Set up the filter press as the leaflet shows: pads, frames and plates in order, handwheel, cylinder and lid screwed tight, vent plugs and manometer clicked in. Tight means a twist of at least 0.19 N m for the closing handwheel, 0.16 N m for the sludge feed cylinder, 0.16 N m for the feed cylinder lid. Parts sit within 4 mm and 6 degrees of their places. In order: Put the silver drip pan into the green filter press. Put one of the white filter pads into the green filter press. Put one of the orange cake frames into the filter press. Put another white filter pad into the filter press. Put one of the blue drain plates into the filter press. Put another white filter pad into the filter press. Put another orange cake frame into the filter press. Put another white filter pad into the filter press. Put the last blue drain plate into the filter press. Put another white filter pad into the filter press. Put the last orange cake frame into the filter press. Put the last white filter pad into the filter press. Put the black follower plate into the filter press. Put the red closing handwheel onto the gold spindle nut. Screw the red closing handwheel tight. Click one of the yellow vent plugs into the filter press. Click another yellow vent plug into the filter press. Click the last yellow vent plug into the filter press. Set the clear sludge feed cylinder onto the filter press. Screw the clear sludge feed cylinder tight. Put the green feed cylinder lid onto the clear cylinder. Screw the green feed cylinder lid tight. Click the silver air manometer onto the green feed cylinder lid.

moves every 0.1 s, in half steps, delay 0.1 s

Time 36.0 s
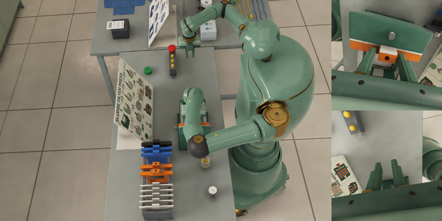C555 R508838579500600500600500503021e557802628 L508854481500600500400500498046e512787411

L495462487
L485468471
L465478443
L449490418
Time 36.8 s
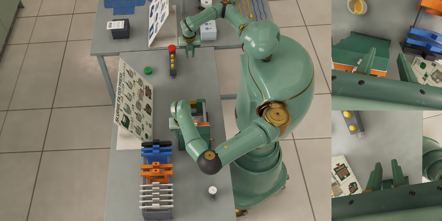C555 R508838579500600500600500503021e557802628 L491850453500600500400500498046e522785389

L432514391
L432514391
L433512393
L435512392
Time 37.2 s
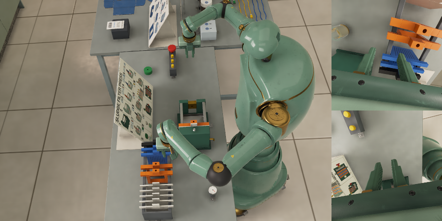C555 R508838579500600500600500503021e557802628 L477853429501600500400501498046e529789382

L438514396
L440512405
L453508427
L470504452
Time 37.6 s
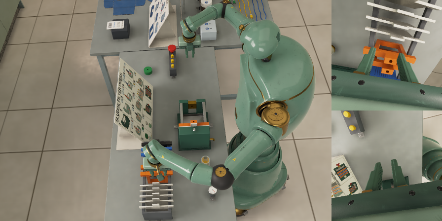C555 R508838579500600500600500503021e557802628 L464856408501600500400501498046e530792381

L484502477
hold
hold
hold
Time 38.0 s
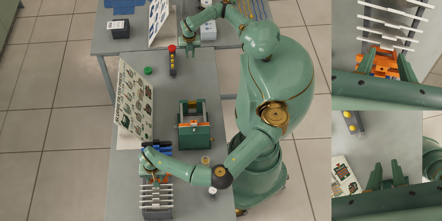C555 R508838579500600500600500503021e557802628 L463856406500600500400500498046e529792381

hold
hold
hold
L500498502
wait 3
L502518500
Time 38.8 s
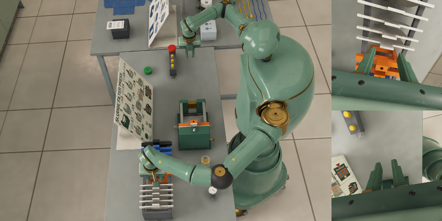C555 R508838579500600500600500503021e557802628 L463856407500600500400500498046e529792381

L504534501
L502540501
L500538500
L502526500
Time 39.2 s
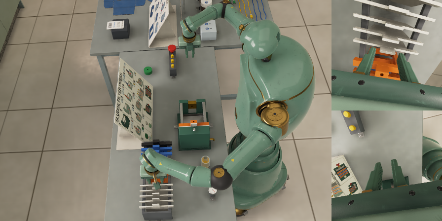C555 R508838579500600500600500503021e557802628 L463865407500600500400500498046e529796382

L502514500500500500460
L502504500502500500460
L500500500502498500469
hold
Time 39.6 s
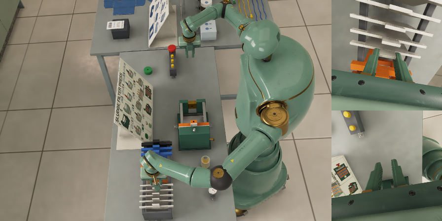C555 R508838579500600500600500503021e557802628 L463865407500600500400500497031e529797382

L500500500500500500500
hold
L502500500
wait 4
L502502500
hold
hold
L502480500
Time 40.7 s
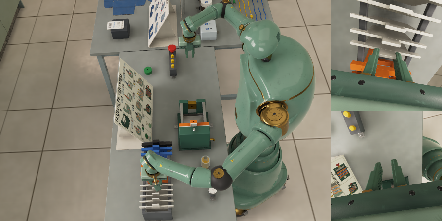C555 R508838579500600500600500503021e557802628 L463866407500600500400500497031e529797382

L502454500
L500420498
L502396500
L503388503
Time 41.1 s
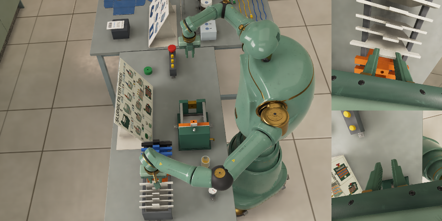C555 R508838579500600500600500503021e557802628 L463850407500600501400500497031e530790380

L506390509498500500500
L517400529
L532410554
L546426579
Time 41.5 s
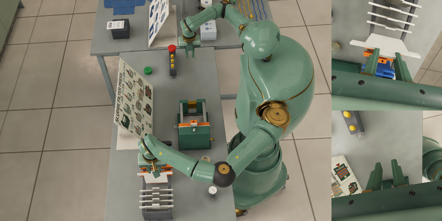C555 R508838579500600500600500503021e557802628 L466832411499600500400499497031e531780380

L556442595
L560456603e490454519
L563468608
L564480612
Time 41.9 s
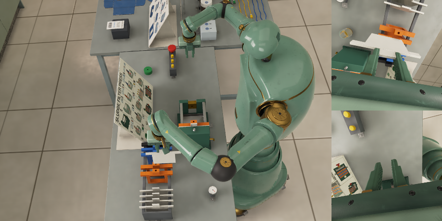C555 R508838579500600500600500503021e557802628 L477820431499600499400499497031e529771383

L564490612
L566500612
L567506613
L567512613
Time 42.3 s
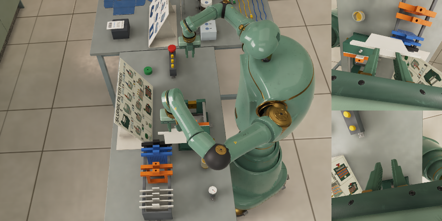C555 R508838579500600501600500503021e557802628 L490819455499600499400499497031e523765394

L564516612
L563518606
L559520599
L545516575
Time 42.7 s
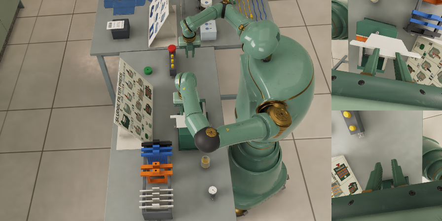C555 R508838579500600501600500503021e557802628 L505823480499600499400499497031e516762410

L531512550
L516506525504500499500
L506502509
hold
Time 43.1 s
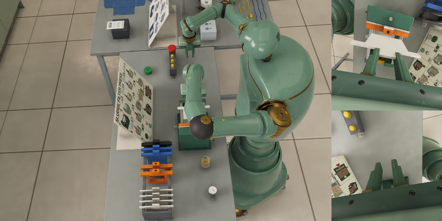C555 R508838579500600500600500503021e557802628 L508824487500600500400500497031e514762416

hold
L500522498
L499550496498502499500
L500582498
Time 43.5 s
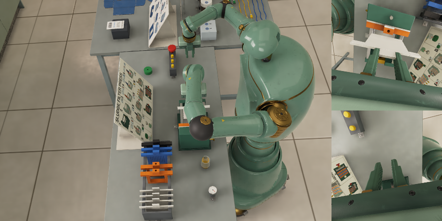C555 R508838579500600500600500503021e557802628 L508828487500600500400500497031e513765416

L500606500
L500604500
L502588500
L502566500
